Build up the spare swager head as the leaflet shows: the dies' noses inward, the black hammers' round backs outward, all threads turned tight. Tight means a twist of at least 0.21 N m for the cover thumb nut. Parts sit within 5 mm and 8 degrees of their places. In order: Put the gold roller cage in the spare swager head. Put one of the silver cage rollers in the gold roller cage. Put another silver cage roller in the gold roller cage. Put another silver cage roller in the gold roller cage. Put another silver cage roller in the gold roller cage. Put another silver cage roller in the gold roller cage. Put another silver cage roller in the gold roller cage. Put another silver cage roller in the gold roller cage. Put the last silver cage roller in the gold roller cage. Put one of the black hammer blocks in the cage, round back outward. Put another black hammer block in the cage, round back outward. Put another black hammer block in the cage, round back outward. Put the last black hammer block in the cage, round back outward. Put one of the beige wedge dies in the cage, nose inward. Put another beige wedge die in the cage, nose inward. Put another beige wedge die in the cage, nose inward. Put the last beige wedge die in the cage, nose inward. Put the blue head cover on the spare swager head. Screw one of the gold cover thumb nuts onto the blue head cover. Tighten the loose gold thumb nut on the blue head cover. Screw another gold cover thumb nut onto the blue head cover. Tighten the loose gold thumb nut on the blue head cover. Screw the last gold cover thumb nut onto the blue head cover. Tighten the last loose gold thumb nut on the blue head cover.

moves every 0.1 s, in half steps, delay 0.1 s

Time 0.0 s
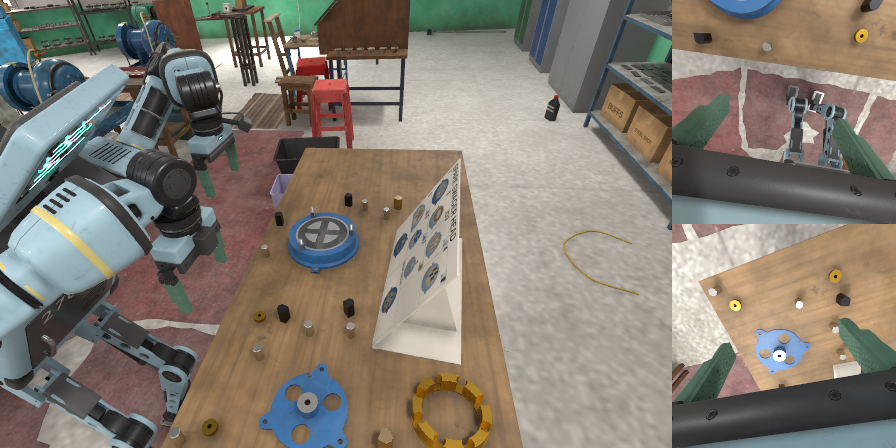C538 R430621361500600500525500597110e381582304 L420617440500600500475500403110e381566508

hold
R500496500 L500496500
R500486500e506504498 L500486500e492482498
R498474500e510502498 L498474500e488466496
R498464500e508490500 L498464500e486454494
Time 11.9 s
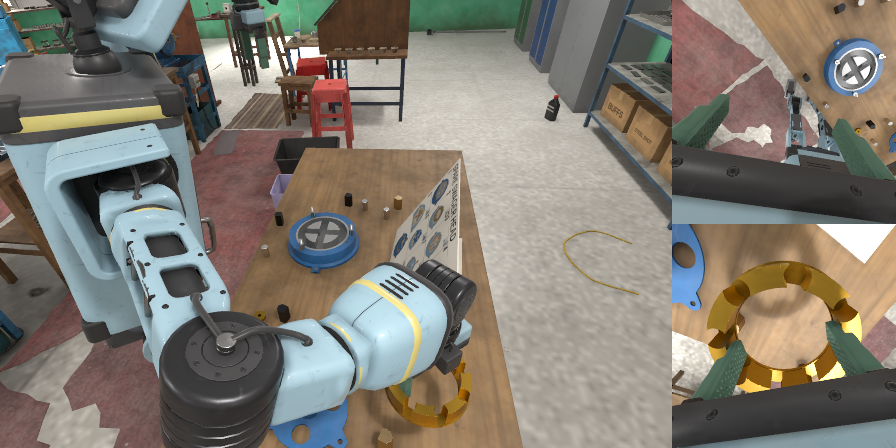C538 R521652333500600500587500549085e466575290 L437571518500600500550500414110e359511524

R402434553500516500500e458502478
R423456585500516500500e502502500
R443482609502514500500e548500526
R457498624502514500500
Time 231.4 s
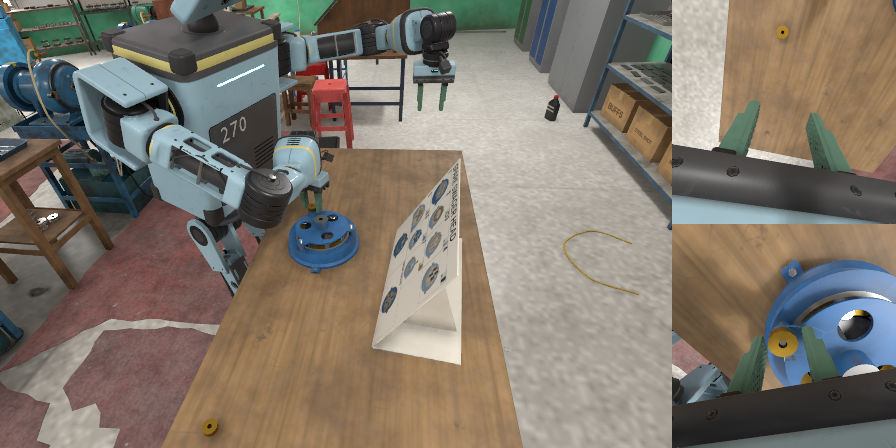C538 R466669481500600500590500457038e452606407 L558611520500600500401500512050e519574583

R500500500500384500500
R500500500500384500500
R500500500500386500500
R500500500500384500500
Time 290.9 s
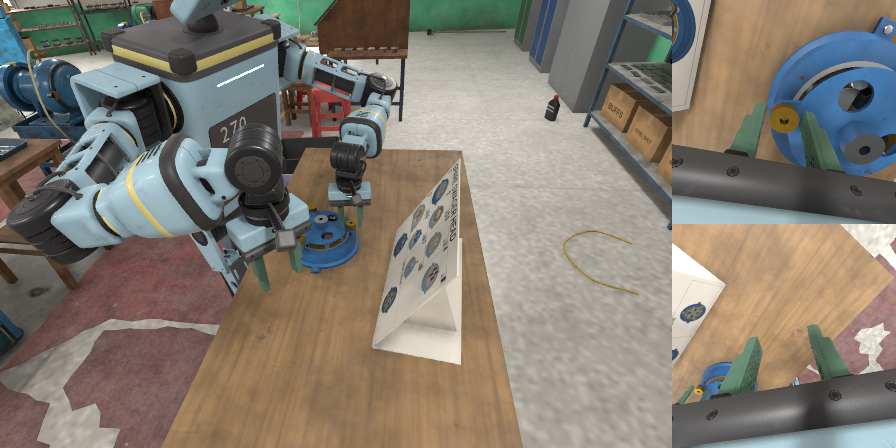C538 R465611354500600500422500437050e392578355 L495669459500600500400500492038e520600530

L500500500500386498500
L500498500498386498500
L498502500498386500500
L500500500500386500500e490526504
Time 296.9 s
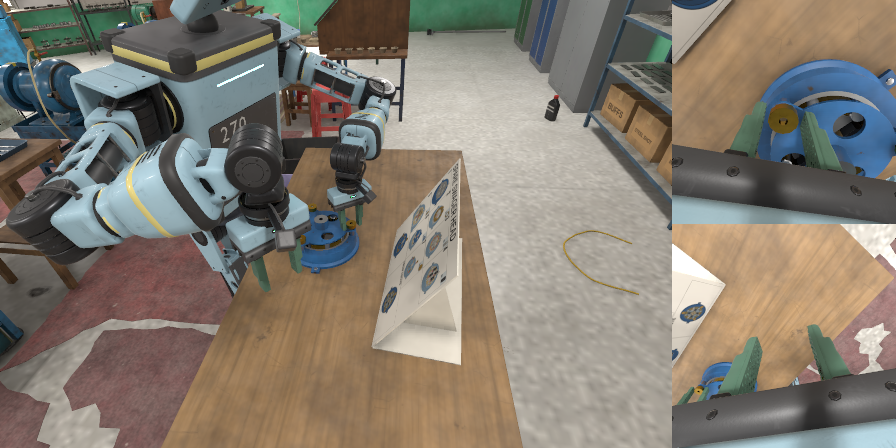C538 R465611354500600500422500437050e392577355 L495670459500600500414500449038e519603531

L500500500500388500500
L500500498500388500500
L500502500500386500500
L500500502500386498500e488528506
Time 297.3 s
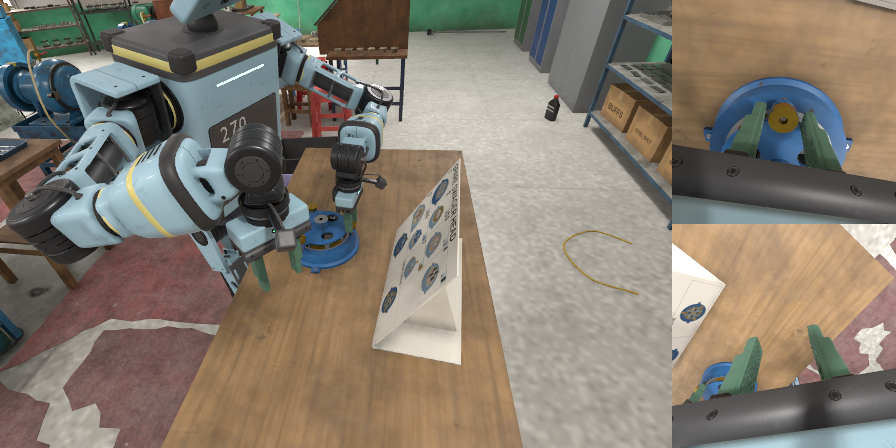C538 R465612354500600500422500437050e392577355 L495670459500600500481500402038e517609532

L500500500500386498500
L500500500498394500500
L500500500498434500500
L500500500500486500462
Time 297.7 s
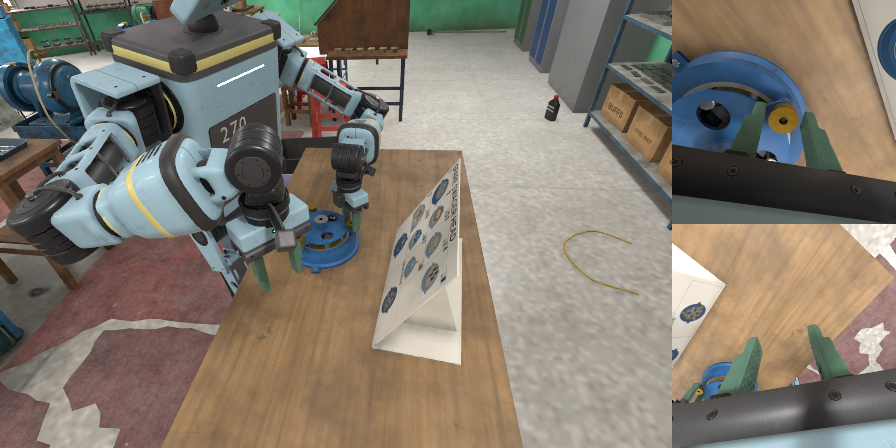C538 R465612354500600500422500437050e392578355 L495669459500600500557500418038e513616533

L500500498500544500500e510480496
L500500500500590500500
L500500500500612500500
L500500500500614500500
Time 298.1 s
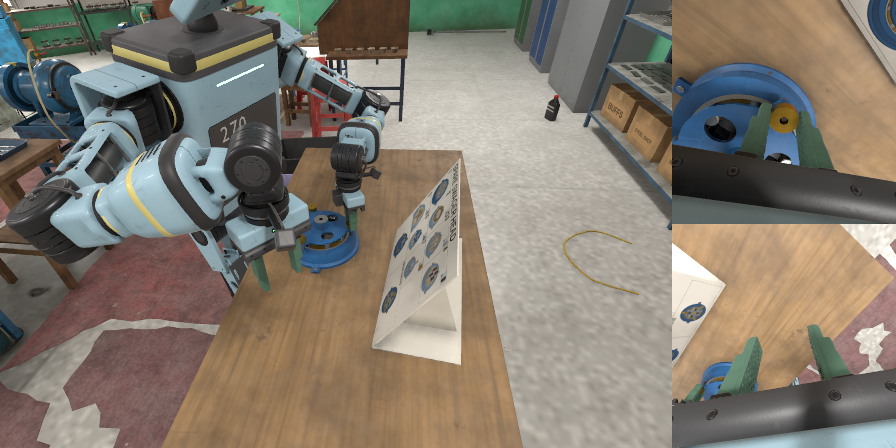C538 R465611354500600500422500437050e392577355 L495669459500600500519500402027e515613533

L500500500502614500500e516466492
L500500500502614500500
L500500500502614500500
L500500500502614500500
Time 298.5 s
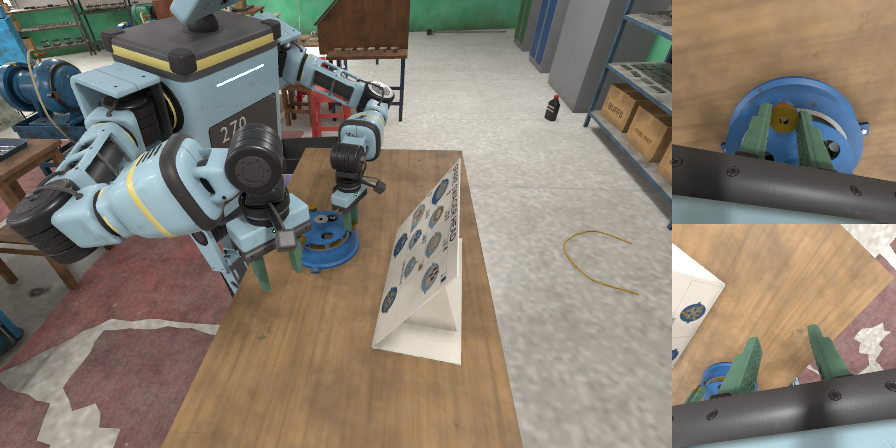C538 R465612354500600500422500437050e392577355 L495670459500600499438499421027e518607532

L500500500502614500500e510468490
L500500500502614498500
L500500500502614498500
L500500500502614498500
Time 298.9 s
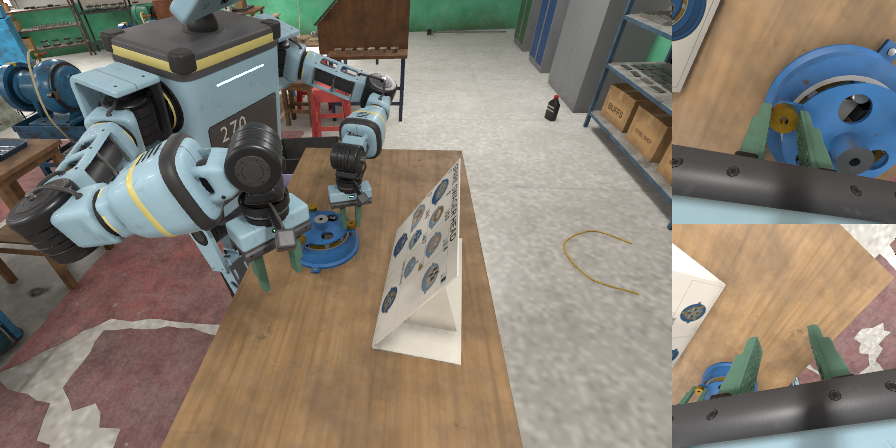C538 R465611354500600500422500437050e392577355 L495670459499600499400499495027e520601531

L500500500502614498500e508472488
L500500500502614500500
L500500500502614500500
L500502500502614500500
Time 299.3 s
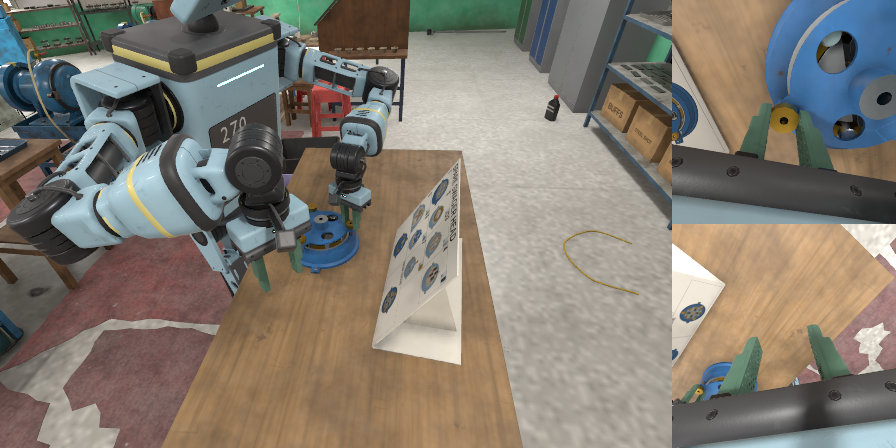C538 R465612354500600500422500437050e392578355 L495670459499600499431500572027e521596529

L500502500502614498500e502474488
L500502500502614498500
L500502500502614500500
L500502500502614500500
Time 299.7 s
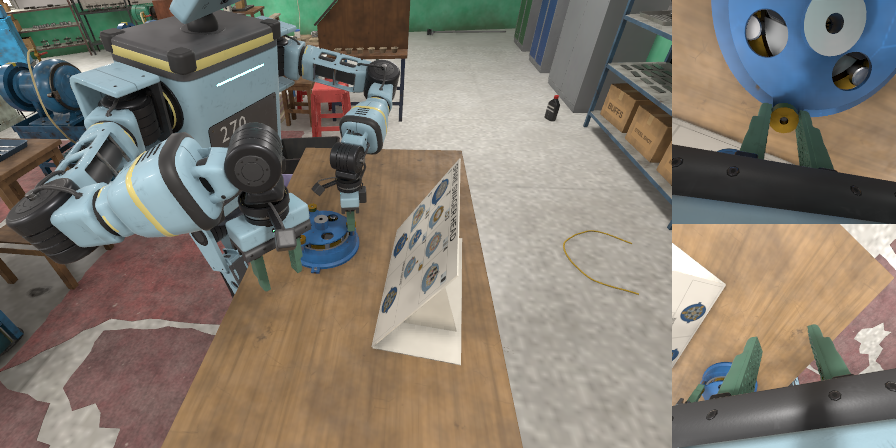C538 R465611354500600500422500437050e392577355 L495670459500600499510501599027e522591527

L500502500502614500500e502478488
L500502500502614500500
L500502500502614498500
L500502500502614498500
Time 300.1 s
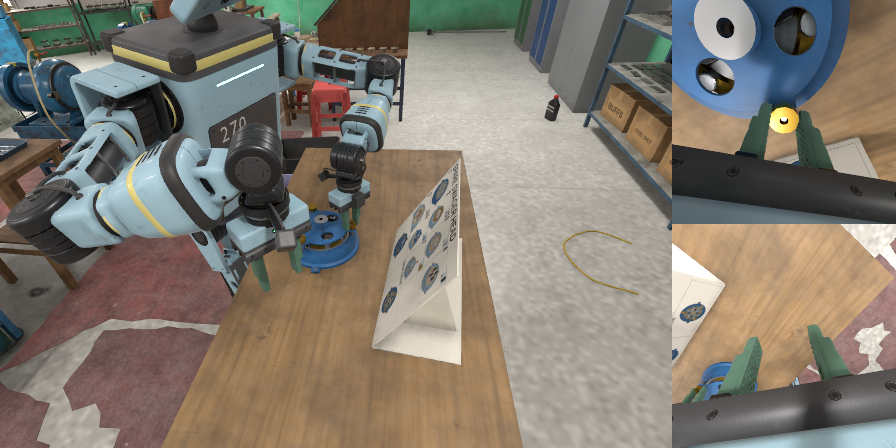C538 R465612354500600500422500437050e392577355 L495670459499600499582501558027e522587526

L500502500502614498500
L500502500502608498500e500480486
L500502500502566498500
L500502500502524498500
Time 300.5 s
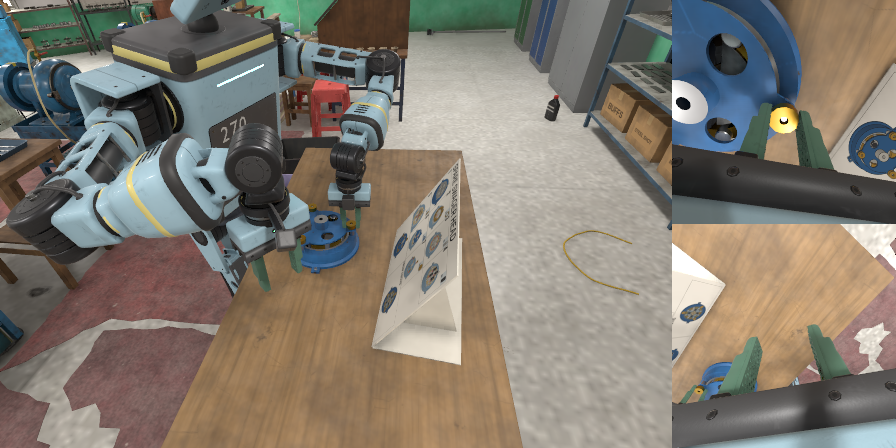C538 R465612354500600500422500437050e392577355 L495670459499600500598501482027e523583524

hold
hold
L500502500500450498511
L500502500500402498500
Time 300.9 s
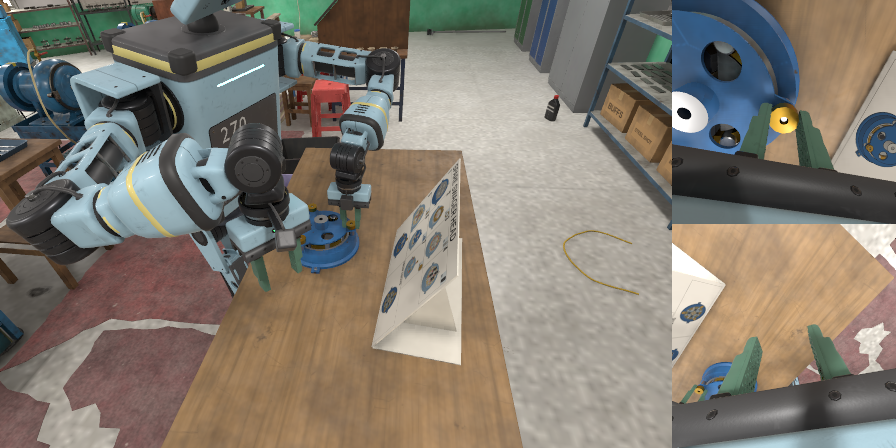C538 R465611354500600500422500437050e392578355 L495670459500600500598500482027e523582523

L500500500500384498500
L502498498498384498500e498514506
L500500500498384500500
L500500500498384500500
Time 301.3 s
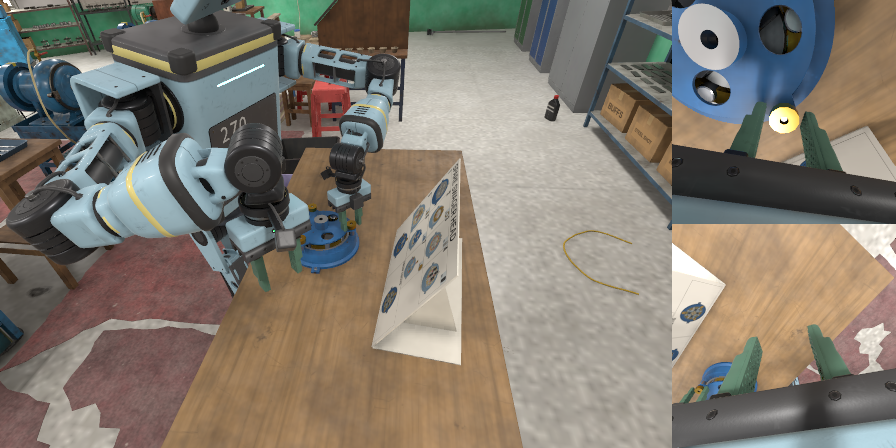C538 R465611354500600500422500437050e392577355 L495670459500600500578500562038e522586525

L500502500500384500500
L500500500500384500500e498516504
L500500500500384500500
L500500500500384500500
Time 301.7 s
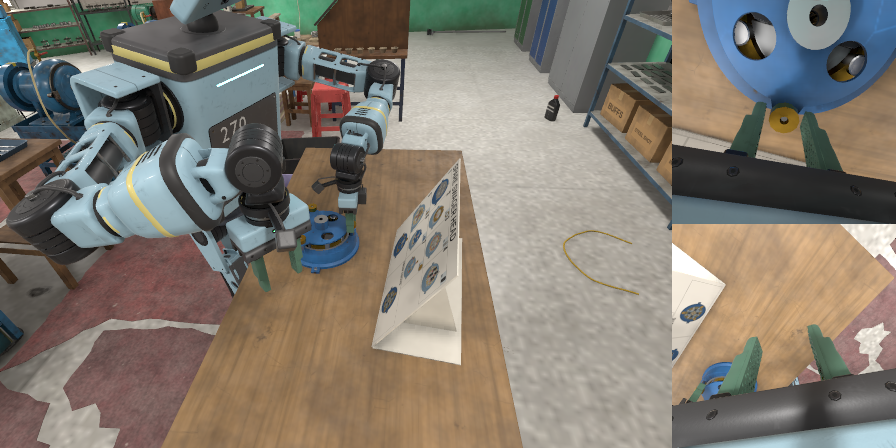C538 R465612354500600500422500437050e392577355 L495670459500600500502500600038e522590527

L500500500500384498500
L500500500498384498500e496518506
L500500500498384500500
L500500500498384500500
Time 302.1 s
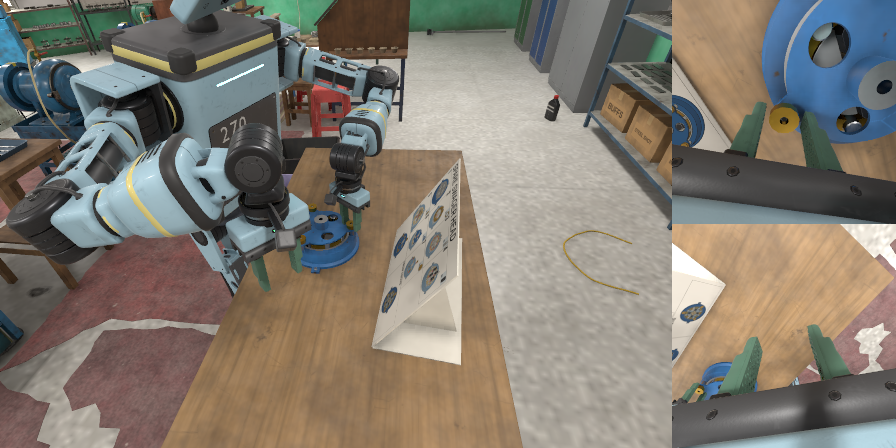C538 R465611354500600500422500437050e392577355 L495670459500600500425500566038e521595528

L500502500500384500500
L500500500500384500500e494522504
L500500500500384500500
L500500500498384500500
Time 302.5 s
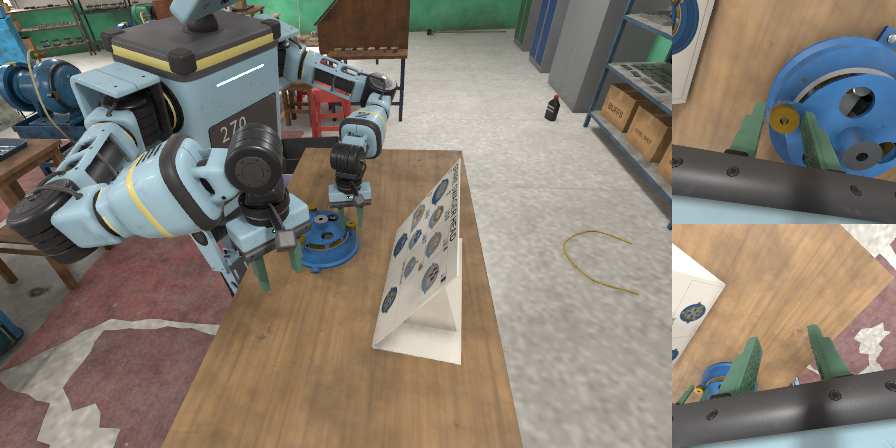C538 R465612354500600500422500437050e392577355 L495670459500600500401500485038e520600530

L500502500498384500500
L500500500500384500500e492524504
L500500500500384500500
L500500500500392500500
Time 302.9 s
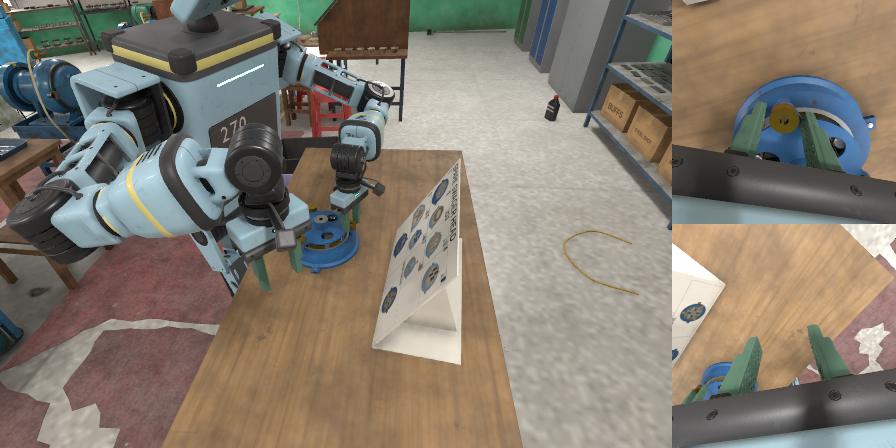C538 R465612354500600500422500437050e392577355 L495670459500600500448500415038e518606532

L500500500500434500500
L500500500500484498462
L498502500500544500500e506484498
L498502500500590500500
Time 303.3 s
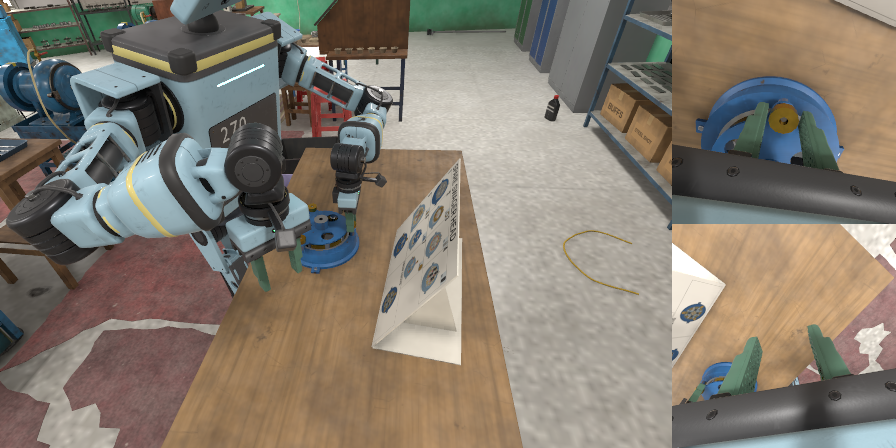C538 R465611354500600500422500437050e392578355 L495670459500600500480500402028e516610532

L500500500500610500500
L500500500500612500500
L500500500502612500500e512470492
L500500500502612500500
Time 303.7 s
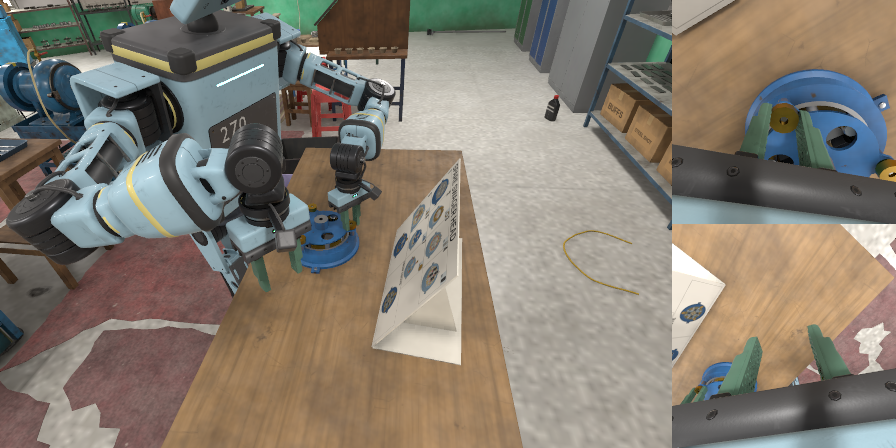C538 R465612354500600500422500437050e392577355 L495670459500600499415500447027e519605531

L500500500502614500500
L500500500502614500500e506472490
L500500500502614500500
L500500500502612500500
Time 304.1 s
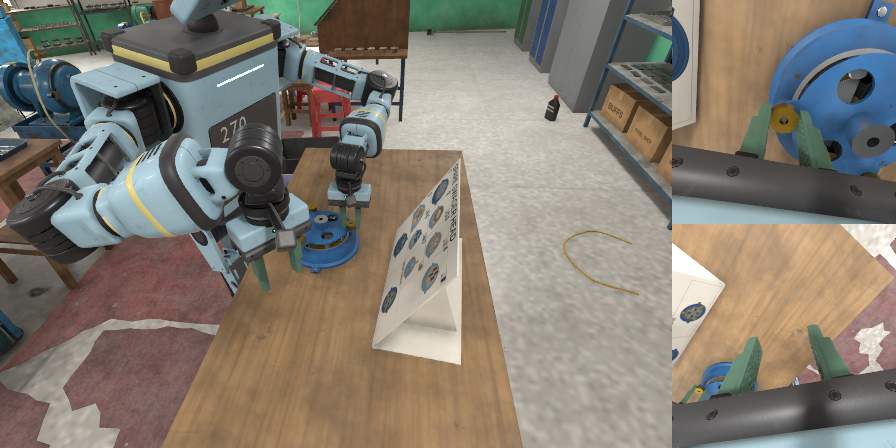C538 R465611354500600500422500437050e392577355 L495670459500600499404500529027e521599530

L500500500502612498500
L500500500502612498500e506474486
L500500500502612498500
L500500500502608498500
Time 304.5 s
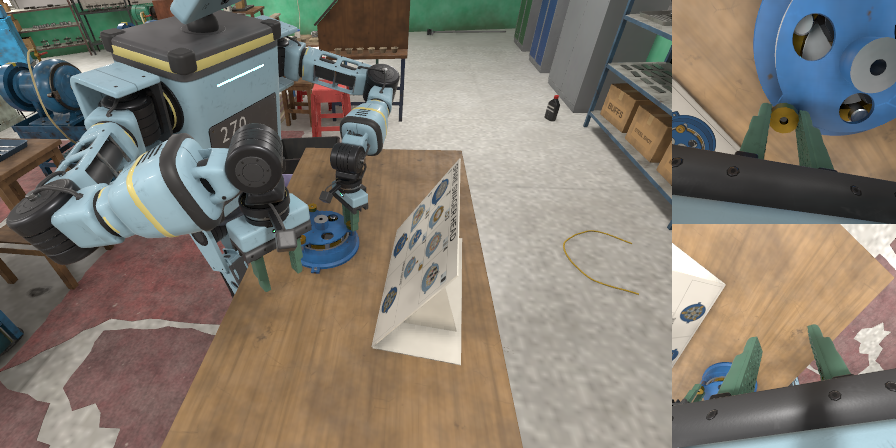C538 R465612354500600500422500437050e392577355 L495670459499600499458500591027e522594528

L500500500502584498500
L500500500502560500500
L500500500502548500500
L500500500502546500500
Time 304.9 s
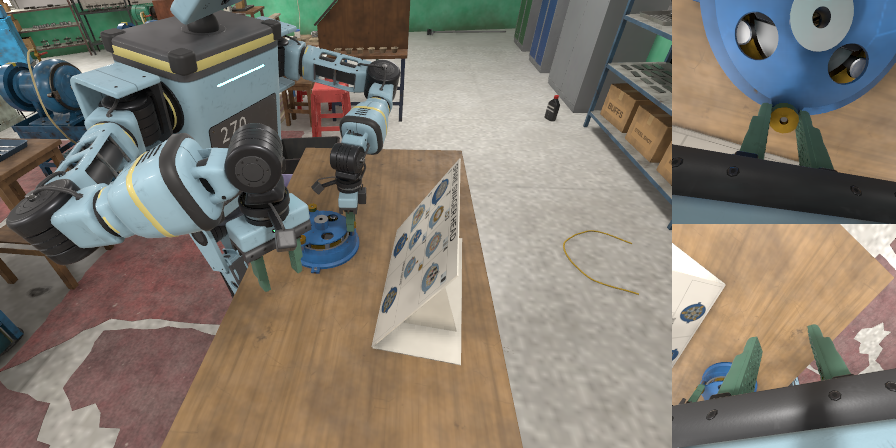C538 R465611354500600500422500437050e392578355 L495670459500600499515501599027e522591527

L500500500502544500500e500486492
L500500500502544500500
L500500500502546500500
L500500500502546500500
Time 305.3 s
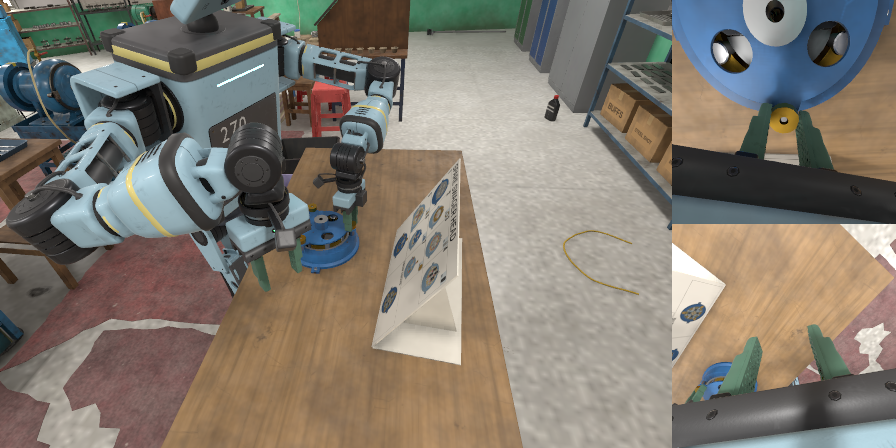C538 R465611354500600500422500437050e392577355 L495670459499600499547501588027e522588526

L500500500502544500500
L500500500502544498500
L500500500502546498500
L500500500502546498500
